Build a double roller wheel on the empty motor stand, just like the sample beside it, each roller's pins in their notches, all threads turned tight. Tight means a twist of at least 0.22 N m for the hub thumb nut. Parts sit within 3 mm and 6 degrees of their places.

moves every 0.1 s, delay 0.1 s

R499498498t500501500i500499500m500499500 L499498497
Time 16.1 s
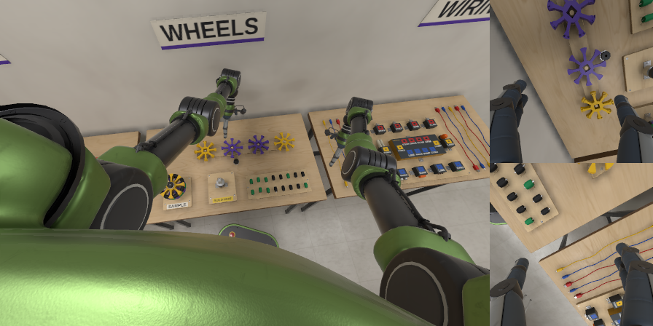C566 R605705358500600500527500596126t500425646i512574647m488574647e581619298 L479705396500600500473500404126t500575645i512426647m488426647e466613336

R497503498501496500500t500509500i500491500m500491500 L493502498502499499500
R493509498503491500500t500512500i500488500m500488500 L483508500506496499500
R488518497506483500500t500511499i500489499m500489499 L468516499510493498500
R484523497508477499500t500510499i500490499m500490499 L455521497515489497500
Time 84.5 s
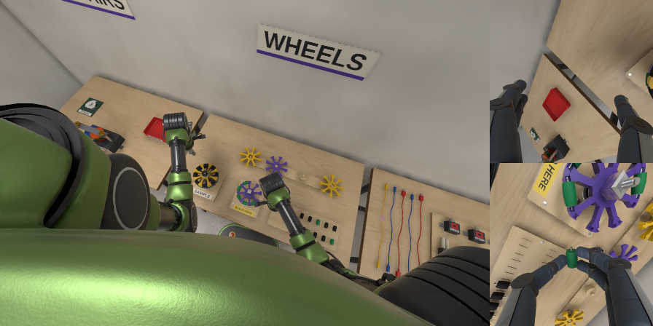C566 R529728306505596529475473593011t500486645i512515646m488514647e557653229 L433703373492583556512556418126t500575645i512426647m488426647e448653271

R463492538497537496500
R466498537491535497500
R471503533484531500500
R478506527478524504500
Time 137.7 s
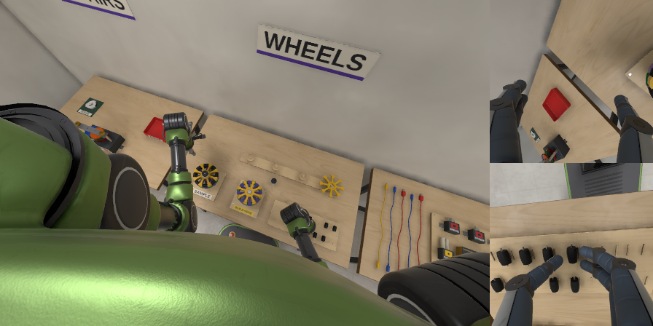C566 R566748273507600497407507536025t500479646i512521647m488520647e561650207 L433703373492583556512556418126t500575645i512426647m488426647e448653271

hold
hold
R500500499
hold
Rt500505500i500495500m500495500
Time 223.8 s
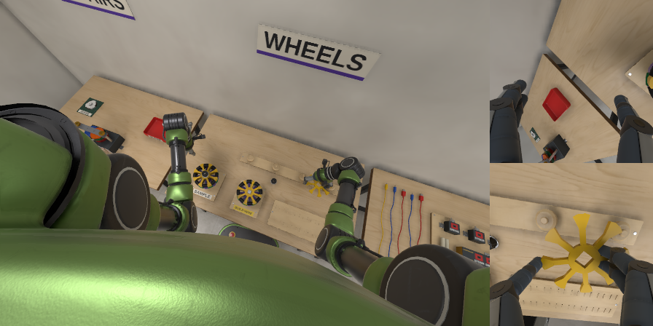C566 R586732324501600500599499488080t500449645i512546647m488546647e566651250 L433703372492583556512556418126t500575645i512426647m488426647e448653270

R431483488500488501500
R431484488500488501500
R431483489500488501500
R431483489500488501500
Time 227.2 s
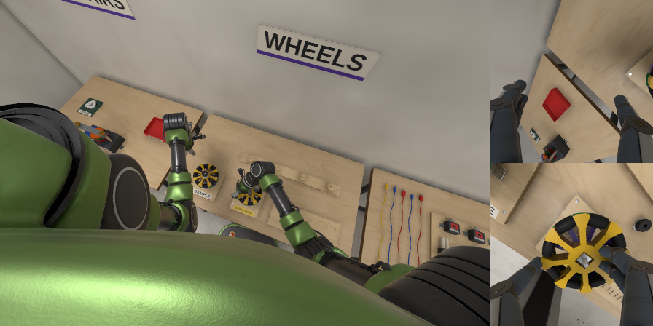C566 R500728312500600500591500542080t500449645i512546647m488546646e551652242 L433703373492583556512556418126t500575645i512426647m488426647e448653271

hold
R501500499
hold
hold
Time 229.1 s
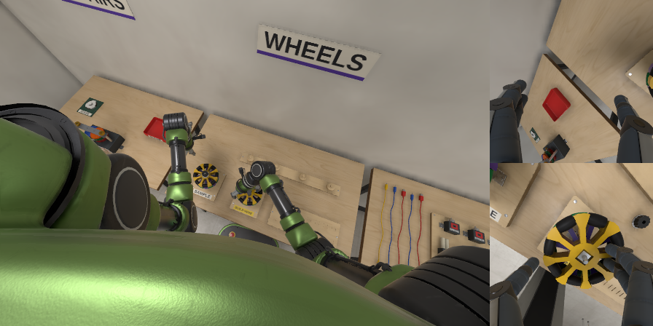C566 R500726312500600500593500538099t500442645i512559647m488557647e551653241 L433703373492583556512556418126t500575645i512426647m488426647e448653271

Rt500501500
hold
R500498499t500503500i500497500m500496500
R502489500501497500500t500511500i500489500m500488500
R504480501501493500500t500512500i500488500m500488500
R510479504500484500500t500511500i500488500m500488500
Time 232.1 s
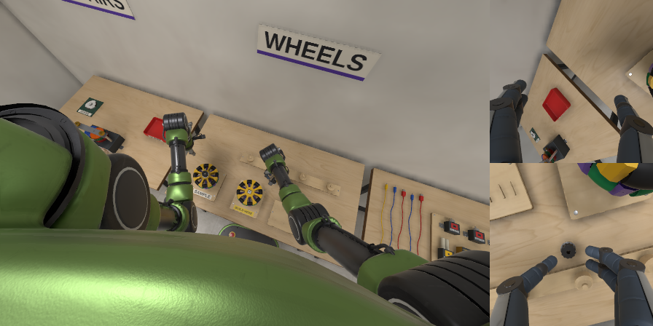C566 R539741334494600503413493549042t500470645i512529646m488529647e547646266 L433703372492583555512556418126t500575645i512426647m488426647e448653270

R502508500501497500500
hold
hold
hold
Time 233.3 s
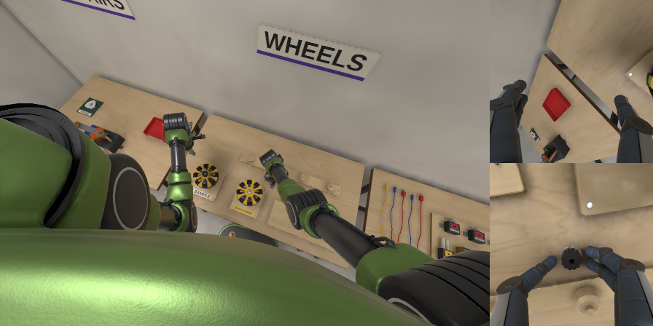C566 R540753335494600503410493543042t500470645i512529646m488529647e544641276 L433703372492583555512556418126t500575645i512426647m488426647e448653270

hold
Rt500503501i500497501m500495500
Rt500504501i500496501
Rt500505500i500495500m500495500
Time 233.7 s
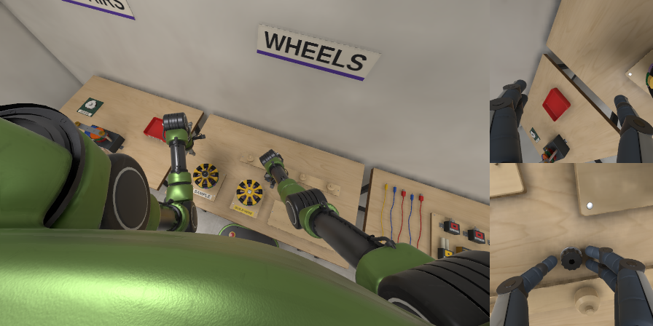C566 R540753335494600503410493543041t500470645i512529646m488528647e544641276 L433703372492583556512556418126t500575645i512426647m488426647e448653270

Rt500506500i500494500m500495500
Rt500506500i500494500m500495500
Rt500505500i500495500m500495500
Rt500506500i500494500m500495500
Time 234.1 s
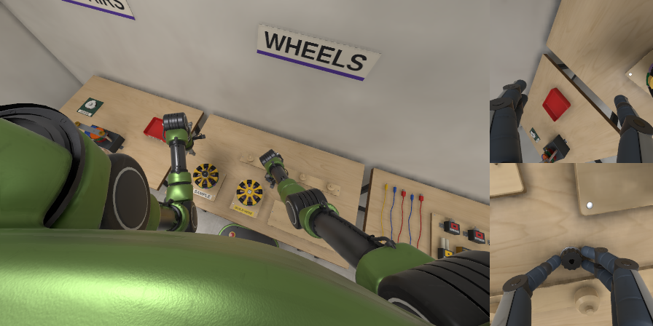C566 R540753335494600503410493543028t500477646i512522647m488521647e544641276 L433703372492583555512556418126t500575645i512426647m488426647e448653270

Rt500501500i500497500m500499500
Rt500505498i500497499m500497499
Rt500509496i500494497m500493497
R500498499t500512496i500491497m500491497
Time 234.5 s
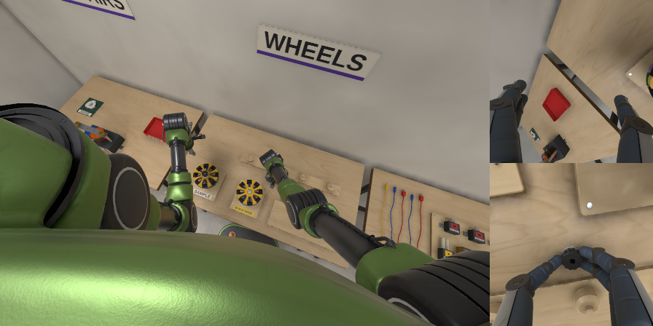C566 R540753335494600503410493543024t500479646i512520647m488520647e544641276 L433703372492583556512556418126t500575645i512426647m488426647e448653270

R499487500500498500500t500511496i500491497
R498476500500494500500m500491497
R494472501500484500500
R490475502500474500500
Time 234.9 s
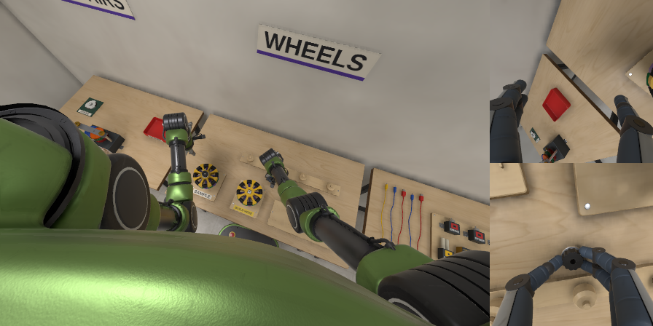C566 R539749335494600503409493540022t500480645i512520647m488519647e545643272 L433703372492583555512556418126t500575645i512426647m488426647e448653270

R487479504500467500500
R486482506500464500500
R485483506500463500500
R485483506500463500500
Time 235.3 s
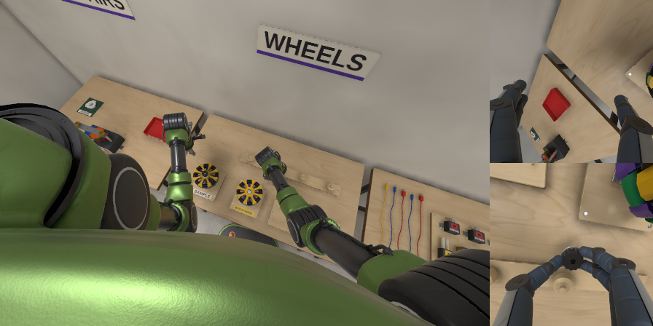C566 R535741337493600500400493506022t500480645i512520647m488519647e545647264 L433703372492583556512556418126t500575645i512426647m488426647e448653270

R485482505501463500500
R486482505501463500500
R485482505501463500500
R486483505500463500500
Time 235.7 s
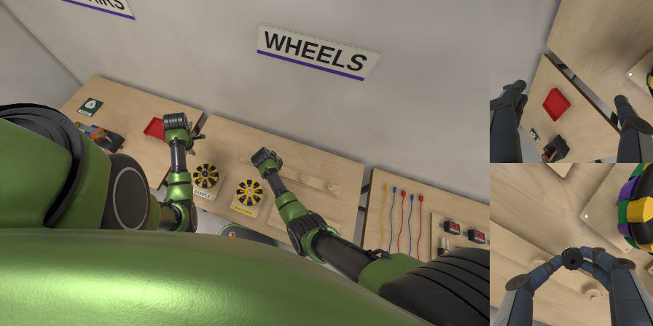C566 R530735339494600497408493462022t500480645i512520647m488519647e546649258 L433703372492583555512556418126t500575645i512426647m488426647e448653270

R485483505500464500500
R485483505500464500500
R485482505500463500500
R486483505500463500500
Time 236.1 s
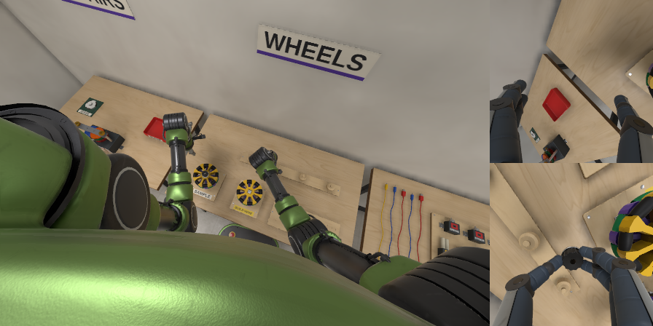C566 R524729342496600495434493426022t500480645i512520647m488519647e546650254 L433703372492583555512556418126t500575645i512426647m488426647e448653270

R486483505500463500500
R485483505501464501500
R485482505501464501500
R487484505500466500500
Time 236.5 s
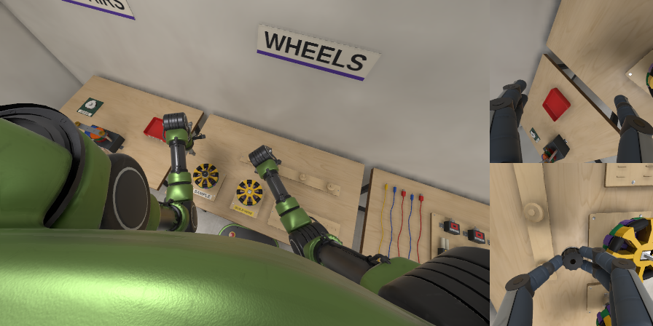C566 R519724344499600493473493404022t500480645i512520647m488519647e547651252 L433703372492583556512556418126t500575645i512426647m488426647e448653270

R490487504500472500500
R492491503500479500500
R496496501500488501500
R498498500
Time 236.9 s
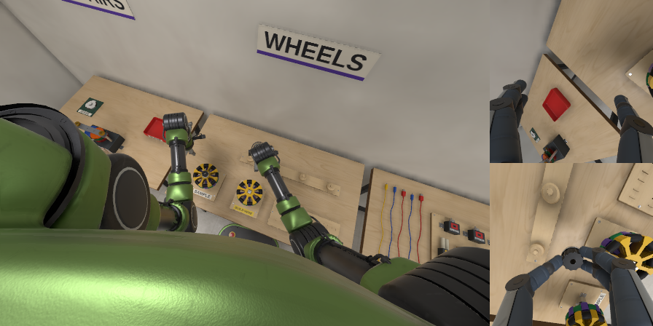C566 R515719345501600493508493401022t500480645i512520647m488519647e547651252 L433703372492583555512556418126t500575645i512426647m488426647e448653270

hold
hold
hold
B496500500
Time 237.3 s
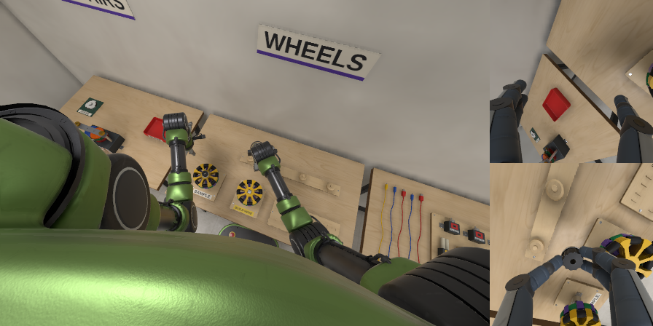C566 R514719346501600493513493401022t500480645i512520647m488519647e547651252 L433703372492583556512556418126t500575645i512426647m488426647e448653270

B484500500
B468500499
B455500498
B447500498
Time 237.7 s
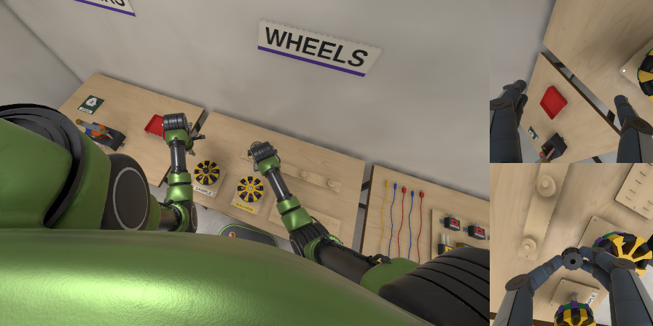C567 R513719343500600492513492401022t500480645i512520647m488519647e547650250 L433704370492583555512555418126t500575645i512426647m488426647e448653268

B446500499
B451500499
R502501503500500500500 B464500499
B480500499
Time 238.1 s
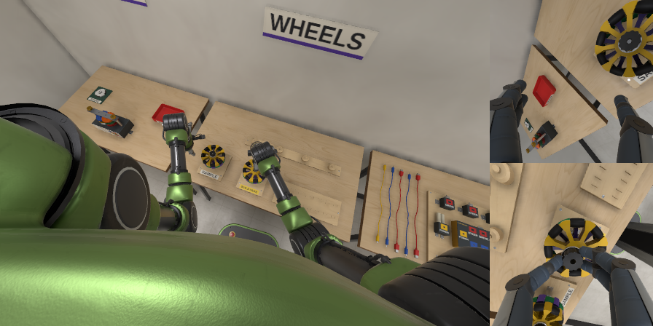C566 R515718347501600494513494401022t500480645i512520647m488519647e549651258 L434703374492582556512557419126t500575645i512426647m488426647e450653276

hold
hold
hold
hold
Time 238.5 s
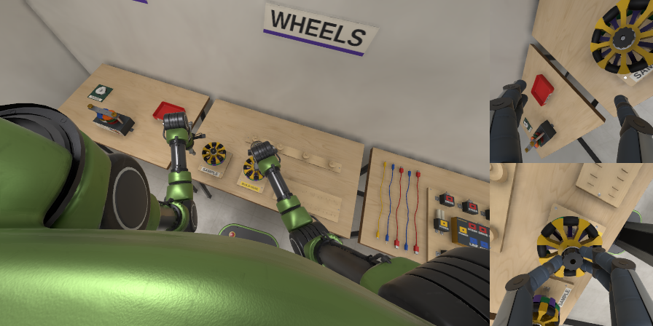C566 R514719346501600493513493401022t500480645i512520647m488519647e547650252 L433704373492583555512556418126t500575645i512426647m488426647e448653270

hold
R499497494
hold
hold
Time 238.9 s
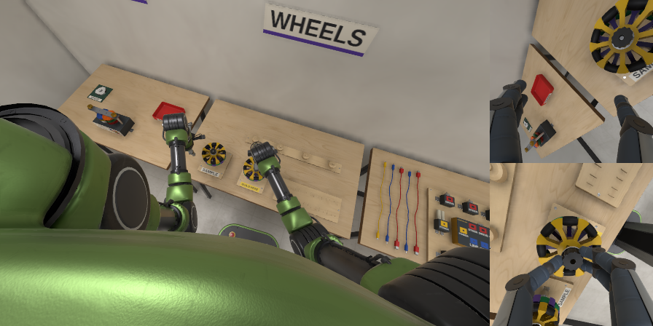C566 R514718346501600494513494401022t500480645i512520647m488519647e548651252 L433703372492583556512556418126t500575645i512426647m488426647e449653271

hold
hold
hold
hold
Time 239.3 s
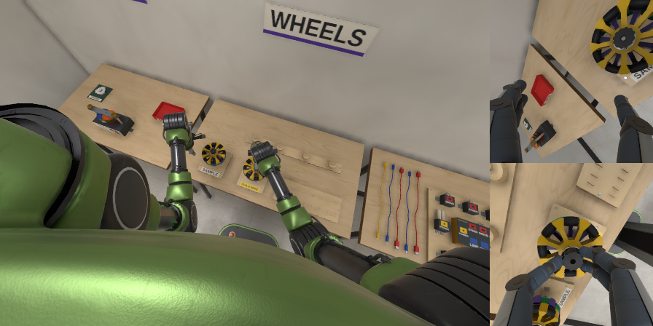C566 R514719346501600493513493401022t500480645i512520647m488519647e547650252 L433704372492583555512556418126t500575645i512426647m488426647e448653270

R498501498
R497504499
hold
R499503500
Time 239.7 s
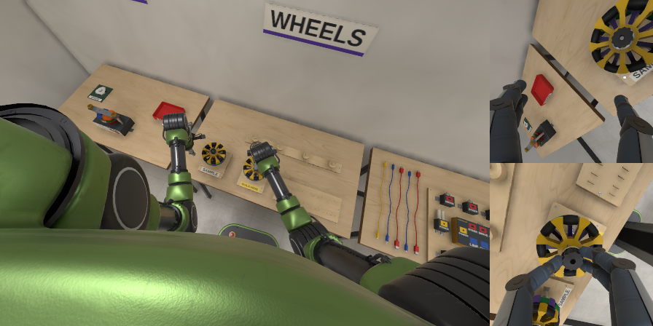C566 R513720346501600493513493401022t500480645i512520647m488519647e547650253 L433703373492583556512556418126t500575645i512426647m488426647e448653271

hold
hold
hold
hold
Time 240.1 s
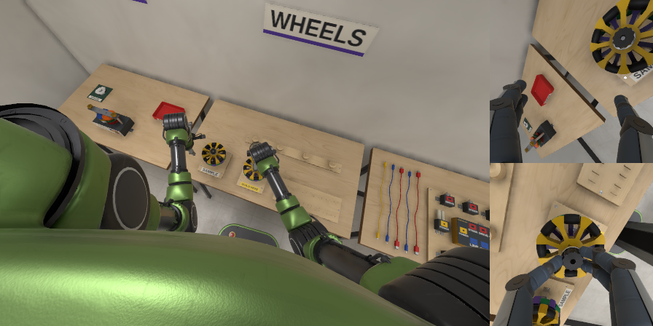C566 R513720346501600493513493401022t500480645i512520647m488519647e547650253 L433703372492583555512556418126t500575645i512426647m488426647e448653270

hold
R501499499
R501498499t500509497i500491497
hold
hold
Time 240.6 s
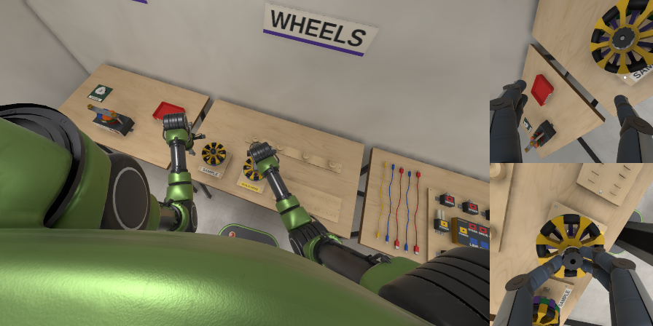C566 R513720346501600493513493401022t500480645i512520647m488519647e547650253 L433703372492583555512556418126t500575645i512426647m488426647e448653270

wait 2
R500500499
R501502499
R501503499
R501505499
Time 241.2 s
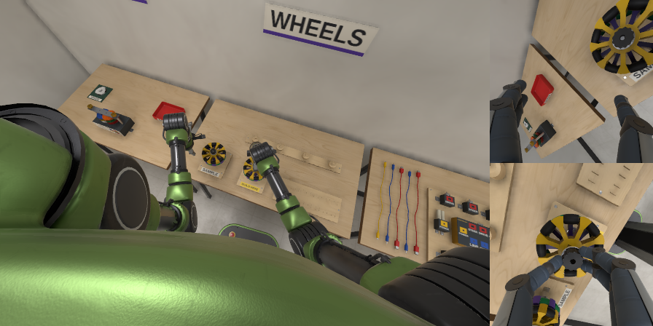C566 R513720346501600493513493401022t500480645i512519646m488519646e547650253 L433703372492583556512556418126t500575645i512426647m488426647e448653270

R500506499
R500506499
R500506499
R501504499
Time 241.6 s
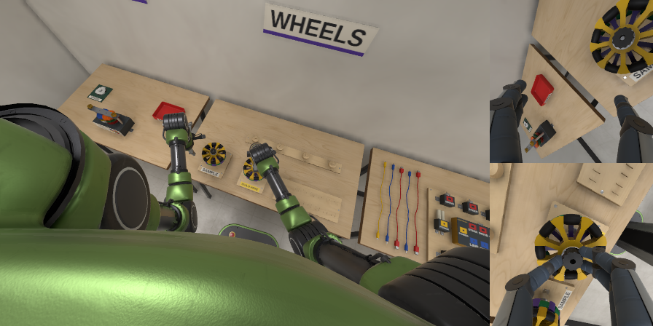C566 R513722346501600493513493401022t500480645i512519646m488519646e547650253 L433703372492583555512556418126t500575645i512426647m488426647e448653270

hold
R501501498
hold
hold
R501500499500511500500
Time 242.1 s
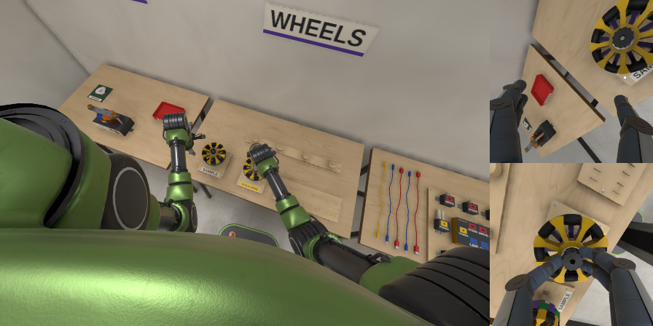C566 R513723346501600493513493401022t500480645i512519646m488519646e547650253 L433703372492583556512556418126t500575645i512426647m488426647e448653270

R501500498500524500500
R502500498500542500500
R502500498500556500500
R502500498500566500500
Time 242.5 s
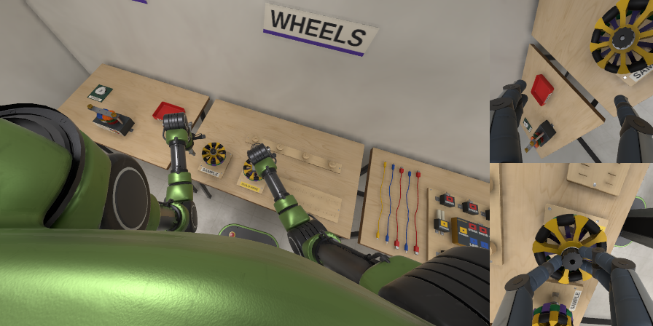C566 R513723346499600493489493401022t500479645i512519646m488519646e546650254 L433703372492583555512556418126t500575645i512426647m488426647e448653270

R502500498500571500500
R502500497500572500500 L501499499
R502500497500572500500
R502500497500572499500
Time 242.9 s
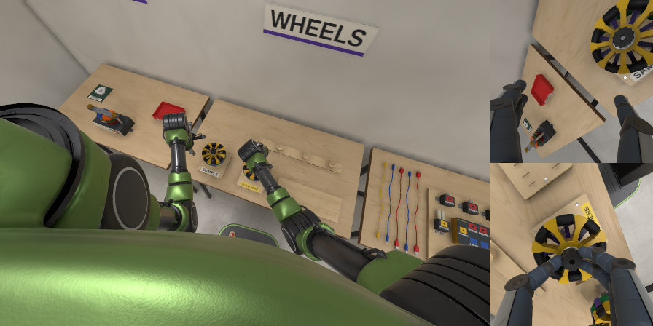C566 R514723346493600496420492441022t500479645i512518646m488519646e541647262 L433703372492583555512556418126t500575645i512426647m488426647e448653270

R502500496499572499500
R501500496499572500500
R501500496499572500500
R501500496499572500500
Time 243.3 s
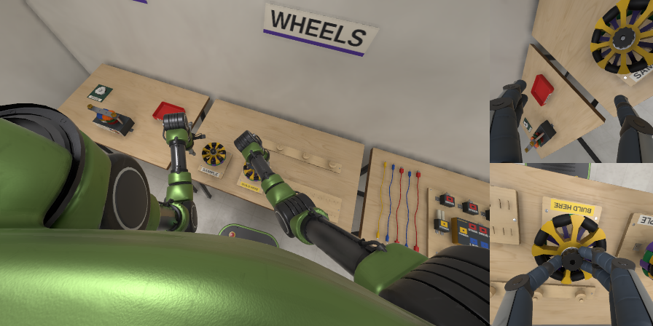C566 R514724345493600503403492524022t500480645i512519646m488519646e536641273 L433703372492583555512556418126t500575645i512426647m488426647e448653270

R500500496499572501500
R500500496500572501500
R499500497500572501500
R499500497500572501500
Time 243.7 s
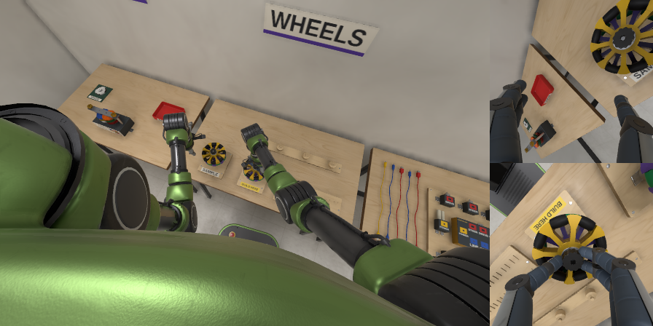C566 R514724345497600507456492590022t500480645i512519646m488520646e537637280 L433703372492583555512556418126t500575645i512426647m488426647e448653270

R499500498500572501500
R499500498500572501500
R499500499500572502500
R499500499500573502500
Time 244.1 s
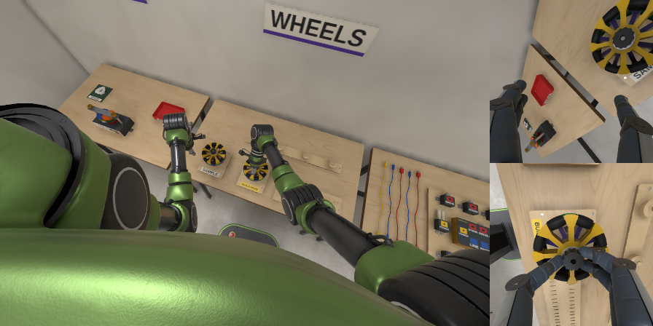C566 R513724344504600507540492591022t500481645i512520646m488520646e542640277 L433703372492583555512556418126t500575645i512426647m488426647e448653270

R499500499501573502500
R500500500501573501500
R500500500501572501500
R501500500501572501500
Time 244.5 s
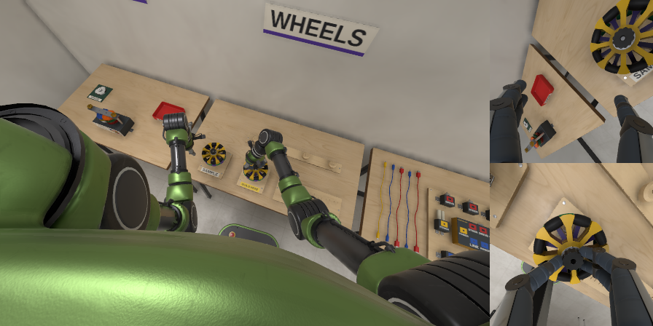C566 R513724345508600502596492528022t500480645i512520646m488519646e546645267 L433703372492583555512556418126t500575645i512426647m488426647e448653270

R501500500502572501500
R501500500502569500500
R501500499502565500500
R501499500502551500500
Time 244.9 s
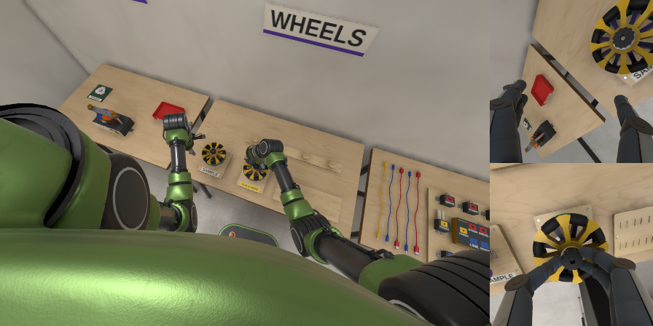C566 R513724345506600495583492445022t500479645i512519646m488518646e548649257 L433703372492583555512556418126t500575645i512426647m488426647e448653270

R501499500503530501500
hold
R500499499502503500500
hold
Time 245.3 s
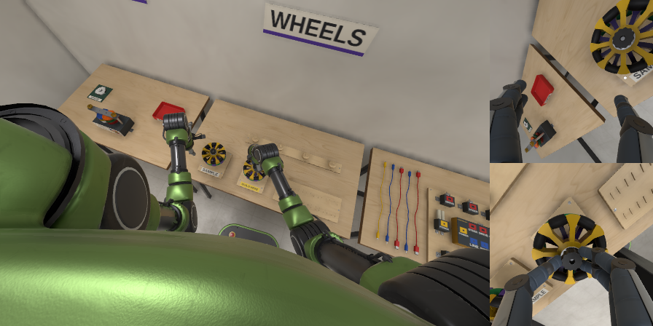C566 R513724346503600494551493414022t500479645i512518646m488518646e548650254 L433703372492583556512556418126t500575645i512426647m488426647e448653270

L500499499
hold
R500499499501497500500t500505499i500496499m500496499
R500498499501492500500t500499500i500499500m500499500
